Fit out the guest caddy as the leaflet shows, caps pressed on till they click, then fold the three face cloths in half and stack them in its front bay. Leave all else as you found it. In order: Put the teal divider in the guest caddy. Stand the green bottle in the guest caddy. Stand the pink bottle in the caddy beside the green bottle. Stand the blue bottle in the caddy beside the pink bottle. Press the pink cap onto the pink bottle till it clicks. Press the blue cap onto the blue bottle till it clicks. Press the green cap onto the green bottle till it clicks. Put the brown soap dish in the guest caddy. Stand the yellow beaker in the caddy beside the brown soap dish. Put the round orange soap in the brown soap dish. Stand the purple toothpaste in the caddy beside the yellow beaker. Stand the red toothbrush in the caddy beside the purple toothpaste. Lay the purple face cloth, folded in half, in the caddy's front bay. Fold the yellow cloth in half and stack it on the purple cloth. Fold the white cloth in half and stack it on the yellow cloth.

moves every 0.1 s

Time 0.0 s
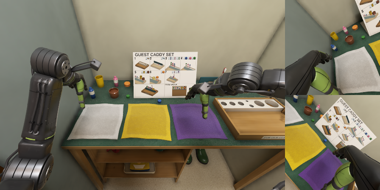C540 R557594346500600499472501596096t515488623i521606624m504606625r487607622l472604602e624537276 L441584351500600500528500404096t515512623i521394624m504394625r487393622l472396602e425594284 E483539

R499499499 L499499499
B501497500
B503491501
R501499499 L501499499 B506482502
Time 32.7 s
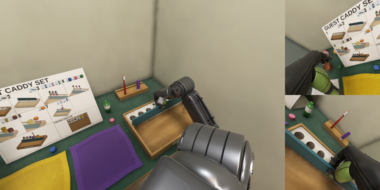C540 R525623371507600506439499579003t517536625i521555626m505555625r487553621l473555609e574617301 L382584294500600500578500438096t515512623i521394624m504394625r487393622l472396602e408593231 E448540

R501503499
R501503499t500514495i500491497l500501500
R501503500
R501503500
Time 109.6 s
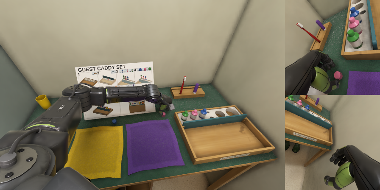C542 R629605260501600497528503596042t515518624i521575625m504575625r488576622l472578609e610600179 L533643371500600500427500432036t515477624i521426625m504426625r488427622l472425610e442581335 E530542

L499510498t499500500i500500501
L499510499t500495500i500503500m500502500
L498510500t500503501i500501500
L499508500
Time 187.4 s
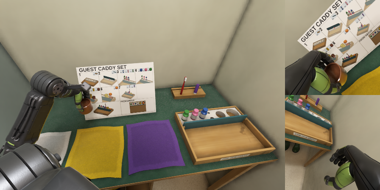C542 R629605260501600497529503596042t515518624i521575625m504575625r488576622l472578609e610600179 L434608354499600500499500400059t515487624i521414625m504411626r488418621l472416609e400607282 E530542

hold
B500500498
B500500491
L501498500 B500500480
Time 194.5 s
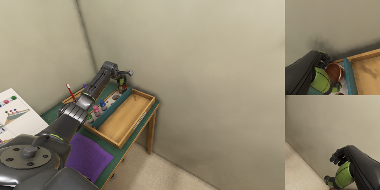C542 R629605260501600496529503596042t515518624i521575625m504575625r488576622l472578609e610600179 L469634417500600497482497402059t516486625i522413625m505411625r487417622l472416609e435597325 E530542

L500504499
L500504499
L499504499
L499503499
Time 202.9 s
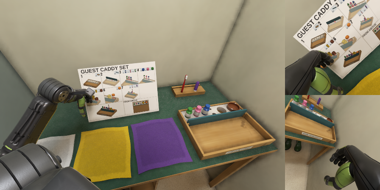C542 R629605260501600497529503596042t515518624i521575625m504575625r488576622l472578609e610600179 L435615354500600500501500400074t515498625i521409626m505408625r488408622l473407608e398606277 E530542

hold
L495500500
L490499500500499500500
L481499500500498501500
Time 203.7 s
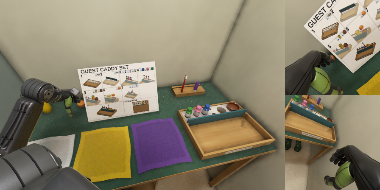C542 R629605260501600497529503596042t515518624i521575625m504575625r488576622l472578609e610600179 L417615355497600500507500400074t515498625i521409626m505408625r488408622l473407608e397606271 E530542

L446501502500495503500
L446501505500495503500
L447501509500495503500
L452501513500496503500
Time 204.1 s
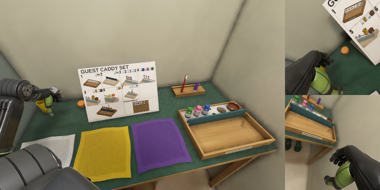C542 R629605260501600497529503596042t515518624i521575625m504575625r488576622l472578609e610600179 L396615357494600499513500401074t515498625i521409626m505408625r488408622l473407608e395605269 E530542

L457502517500497503500
L461502520500497503500
L464502523500497503500e492484516
L466503526500498503500
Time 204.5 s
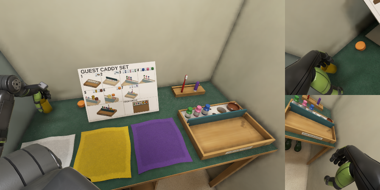C542 R629605260501600497529503596042t515518624i521575625m504575625r488576622l472578609e610600179 L375617365490599497518499402074t515498625i521409626m505408625r488408622l473407608e392599275 E530542

L467503528500498503500
L468503529500498503500
L470503529500498503500
L475504525501498503500
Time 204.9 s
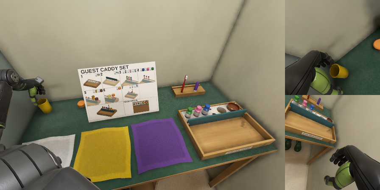C542 R629605260501600497529503596042t515518624i521575625m504575625r488576622l472578609e610600179 L362619376487599496521499402074t515498625i521409626m505408625r488408622l473407608e390591286 E530542

L480506519501498502500
L487510512
L494512506
L499512502
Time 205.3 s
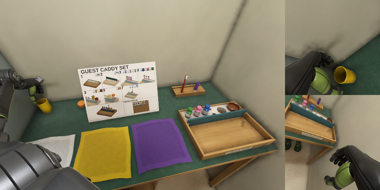C542 R629605260501600497529503596042t515518624i521575625m504575625r488576622l472578609e610600179 L354624383486599496523499403074t515498625i521409626m505408625r488408622l473407608e391587292 E530542

L501510500
hold
hold
hold
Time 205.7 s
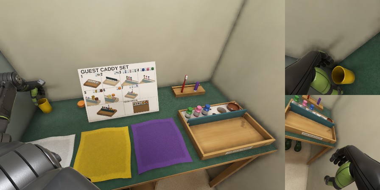C542 R629605260501600497529503596042t515518624i521575625m504575625r488576622l472578609e611600179 L354627383485599496523500403074t515498625i521409626m505408625r488408622l473407608e391588291 E530542

hold
hold
L501498499
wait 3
L501502499500500501500t500498500r500502500l500502501
L501506500t500493500i500503500m500502500
L502509500t500498500i500501500m499501500
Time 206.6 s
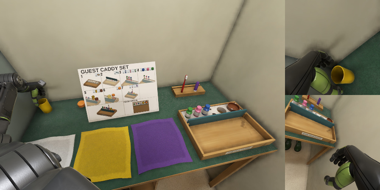C542 R629605260501600497529503596042t515518624i521575625m504575625r488576622l472578609e610600179 L354628383485599496523500403072t515496625i521409626m505409625r488409622l472408608e391589291 E530542

L502511500t500492500i500505500m500504500
L501513500t500502500i500501500m500501500
L501512500
L501510500i500498500
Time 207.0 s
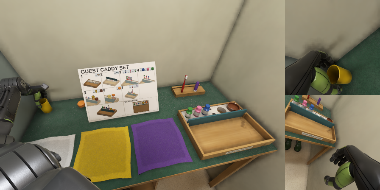C542 R629605260501600497529503596042t515518624i521575625m504575625r488576622l472578609e611600179 L355634383485599496523500403067t515494625i521412626m504411625r488410622l473409608e392591291 E530542

L501507499
L501503499
hold
hold
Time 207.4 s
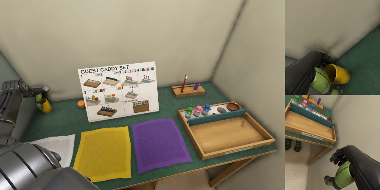C542 R629605260501600497529503596042t515518624i521575625m504575625r488576622l472578609e611600179 L355636383485599496523500403069t515495625i521411626m504411625r488410622l473409608e393592291 E530542

hold
Lt500496500i500504500m500505500r500505500l500505501
hold
Li500504500m500505500r500505500l500505500
Lt500497500i500504500m500505500r500505500l500504500
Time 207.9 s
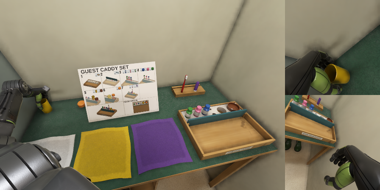C542 R629605260501600497529503596042t515518624i521575625m504575625r488576622l472578609e610600179 L355636383485599496523500403061t515492625i521415626m504416625r488415622l473415609e393592291 E530542

Lt500497500i500504500m500505500r500505500l500504500
Lt500497500i500504500m500505500r500505500l500505500
Lt500496500i500505500m500505500r500505500l500504500
Lt500496500i500505500m500505500r500505500l500504500
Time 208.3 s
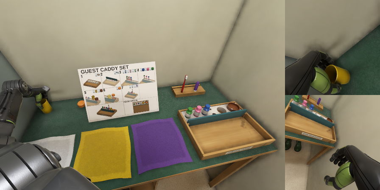C542 R629605260501600497529503596042t515518624i521575625m504575625r488576622l472578609e610600179 L355636383485599496523500403052t515488625i521420626m504422625r488421622l473420609e393592291 E530542

Lt500496500i500505500m500505500r500505500l500504500
Lt500501500i500505500m499500500r500505500l500504500
Li500506500m500499500r500505500l500504500
Lt500499500i500501500m500501500r500504500l500504500
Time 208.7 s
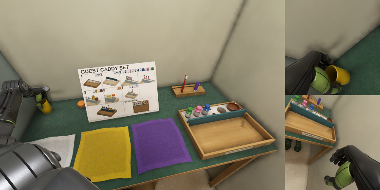C542 R629605260501600497529503596042t515518624i521575625m504575625r488576622l472578609e610600179 L355636383485599496523500403050t515489625i521425626m504422626r488427622l473425609e393592291 E530542

Lt500491499i500502499m500503499
Lt501484498i500504499m500505499
Lt501482498i499508499m500505499
Li499509499
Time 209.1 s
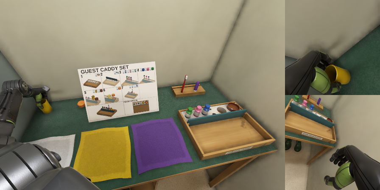C542 R629605260501600497529503596042t515518624i521575625m504575625r488576622l472578609e611600179 L355636383485599496523500403047t516486624i521424626m504423626r488429622l472427609e393592291 E530542

Lt500484498i499511499m500508499r500503499l500502500
Li500511498
hold
hold
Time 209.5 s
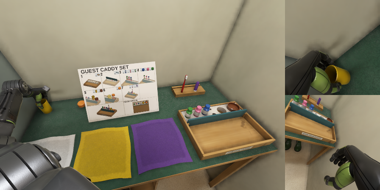C542 R629605260501600497529503596042t515518624i521575625m504575625r488576622l472578609e611600179 L355636383485599496523500403047t516486625i521426626m504424626r488430621l472429609e393592291 E530542

L501494500
L502489500
L502481499
L503475498
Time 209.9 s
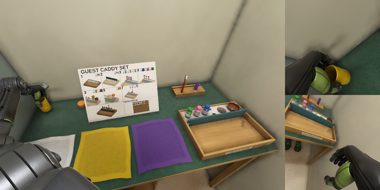C542 R629605260501600497529503596042t515518624i521575625m504575625r488576622l472578609e611600179 L355631383485599497523500403047t516487625i521426626m504424626r488430621l472429609e392591291 E530542

L505473496
L509474494
L515476488
L523479482500502500500e496506482
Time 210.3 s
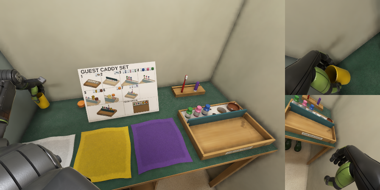C542 R629605260501600496529503596042t515518624i521575625m504575625r488576622l472578609e611600179 L360621379484599497522500403047t515487625i521426626m504424626r488430621l472429609e391590288 E530542

L531483475
L538484470499503500500
L542485467499503500500
L543485467499503500500
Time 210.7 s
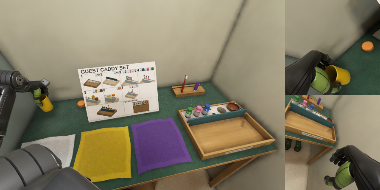C542 R629605260501600497529503596042t515518624i521575625m504575625r488576622l472578609e611600179 L376614367484599498518501402047t516487625i521426626m504424626r488430621l472429609e391596278 E530542

L545487468499503500500
L548487471499503499500
L550489477499504499500e501505491
L552490483499504499500e500501498
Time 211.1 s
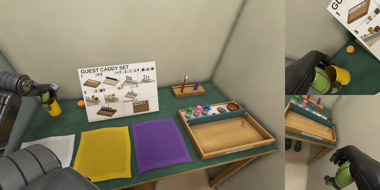C542 R629605260501600497529503596042t515518624i521575625m504575625r488576622l472578609e610600179 L396609356484599499513501401047t516487625i521426625m504424626r488430621l472429609e392601271 E530542

L555492488499504500500e500499506
L556492493499504500500e499496514
L555494497499504499500e499493520
L551494498500504499500e499490524
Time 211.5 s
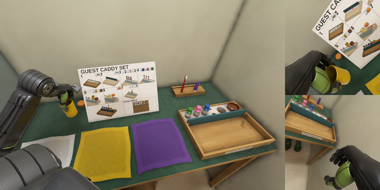C542 R629605260501600497529503596042t515518624i521575625m504575625r488576622l472578609e610600179 L419606353484599499508500400047t516487625i521426625m504424626r488430621l472429609e392599276 E530542

L544495499500504499500
L535496499t499482497i499509498m501506498r500501500
L523497499500502500500
L514498499
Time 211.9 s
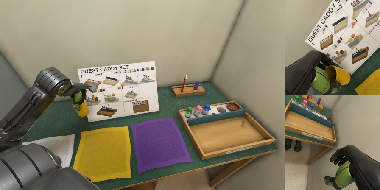C542 R629605260501600497529503596042t515518624i521575625m504575625r488576622l472578609e610600179 L432604352483599500504501400047t515486624i521426625m504424625r488430621l472429609e391595284 E530542

hold
L502499499
L500499500499500499500
L500499500
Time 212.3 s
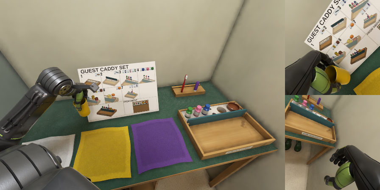C542 R629605260501600497529503596042t515518624i521575625m504575625r488576622l472578609e610600179 L433604352484599499504500400047t514486624i521426625m504424625r487430621l472429609e392594285 E530542

hold
hold
hold
Lt501482498
L500500500
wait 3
B500500498
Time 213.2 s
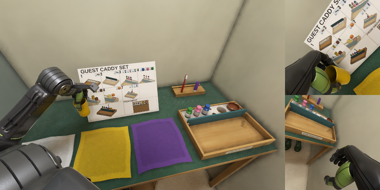C542 R629605260501600497529503596042t515518624i521575625m504575625r488576622l472578609e610600179 L433604352484599499504500400047t515487625i521426625m504424625r487430621l472429609e392594285 E530542

L500499500 B500500490
B500500478
B500500467
B500500457
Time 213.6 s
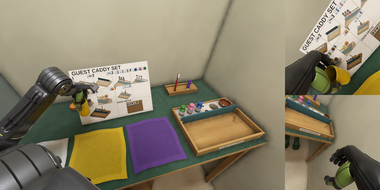C542 R629605260501600497529503596042t515518624i521575625m504575625r488576622l472578609e611600181 L433604352484599499504500400047t515487625i521426625m504424625r487430621l472429609e391594284 E530542

B500500447
B500500438
Lt502482497 B500500432
B500500427
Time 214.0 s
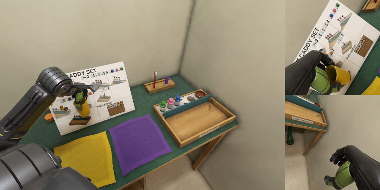C542 R629605260501600497529503596042t515518624i521575625m504575625r488576622l472578609e612600182 L433604352484599499504500400047t515486625i521426625m504424625r487430621l472429609e390594282 E530542

B500500423
B500500421
B500500421
B500500422
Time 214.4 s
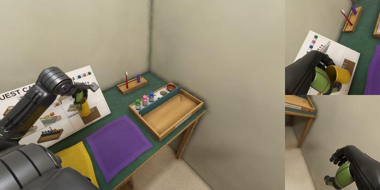C542 R629605260501600497529503596042t515518624i521575625m504575625r488576622l472578609e612600183 L433604352484599499504500400047t516486624i521425625m504424625r488430621l472429609e390594282 E530542

B500500425
B500500430
L500499500501500500500 B500500437
B500500445
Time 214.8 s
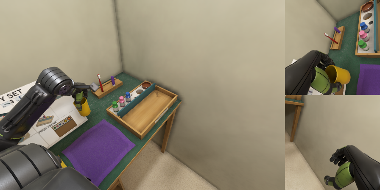C542 R629605260501600497529503596042t515518624i521575625m504575625r488576622l472578609e611600182 L433604352484599500504500400047t516486624i521425625m504424625r488430621l472429609e390594283 E530542

B500500454
B500500464
B500500476
B500500487
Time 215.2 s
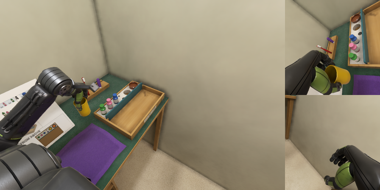C542 R629605260501600497529503596042t515518624i521575625m504575625r488576622l472578609e611600180 L433604352484599500504500400047t516486624i521425625m504424625r488430621l472429609e391594285 E530542

Lt500483498
hold
hold
Le504505501 B500500500
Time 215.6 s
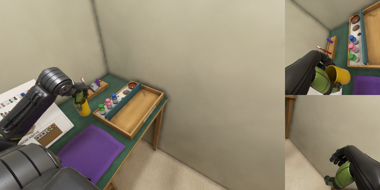C542 R629605260501600497529503596042t515518624i521575625m504575625r488576622l472578609e610600179 L433604352484599500504500400047t516487625i521426625m504424625r488430621l472429609e392594285 E530542

Le511515503
Le516521504
Le519523505
Le520521506
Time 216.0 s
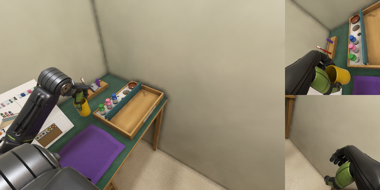C542 R629605260501600497529503596042t515518624i521575625m504575625r488576622l472578609e610600179 L433604352484599500504501400047t516487625i521426625m504424625r488430621l472429609e398602287 E530542

hold
Lt499482498i500509499
hold
hold
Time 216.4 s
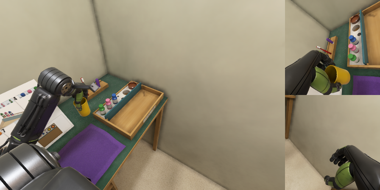C542 R629605260501600497529503596042t515518624i521575625m504575625r488576622l472578609e610600179 L433604352484599500504501400047t515486625i521426626m504424625r488430621l472429609e401605288 E530542

L502499503
L505499508e495491507
L511499516e488478513
L516499524500501500500e486468521
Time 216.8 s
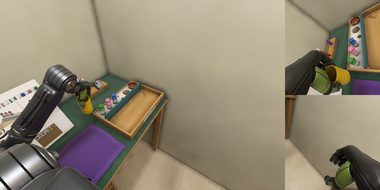C542 R629605260501600497529503596042t515518624i521575625m504575625r488576622l472578609e610600179 L437604357484599500504500400047t515486625i521426626m504424625r488430621l472429609e398600291 E530542

L522499532e493467529
L526499537500501499500
L527498539
L527499540e521489536
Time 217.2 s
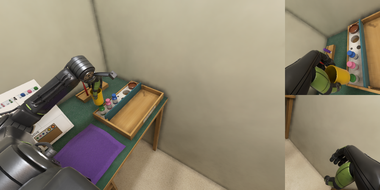C542 R629605260501600497529503596042t515518624i521575625m504575625r488576622l472578609e610600179 L447605373484599499503499400047t515486625i521426626m504424625r487430621l472429609e398588305 E530542

L527498540500501500500e531501535
L528498540t501482497
L528499539501502499500
L529499539
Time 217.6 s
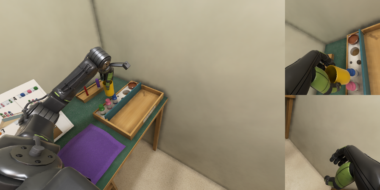C542 R629605260501600496529503596042t515518624i521575625m504575625r488576622l472578609e610600179 L459605390484599498501499400047t515486625i521426626m504424625r487430621l472429609e413589319 E530542

L529499539
L528499539500501500500
L527500537500502500500
L525502533
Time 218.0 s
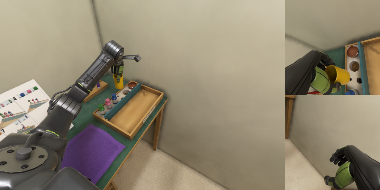C542 R629605260501600496529503596042t515518624i521575625m504575625r488576622l472578609e610600179 L470605406483599498500498400047t515486625i521426626m504424625r487430621l472429609e430587329 E530542

L519507525
L513511517501501499500
L509515510
L505517506
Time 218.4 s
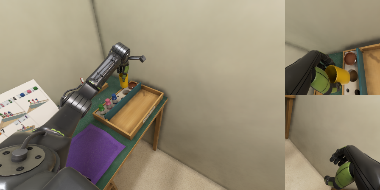C542 R629605260501600497529503596042t515518624i521575625m504575625r488576622l472578609e610600179 L475611413484599498499498400047t515486625i521426626m504424625r487430621l472429609e439587332 E530542

L502518503
L501518501
L501519500
L500519499
